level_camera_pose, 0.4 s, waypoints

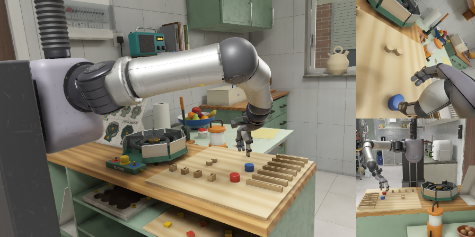R 202 309 884, -1 100 1, -16 -1 99, 44, tips 13 11 104, 20 67 105, 5 67 105, -8 34 55. Base. Camera 390, -2 20 98, 100 8 0
R551577471499600501484499599044t500500500i500500500m500500500r500500500 B500500500

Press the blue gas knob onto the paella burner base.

R554582470501600500490500599044
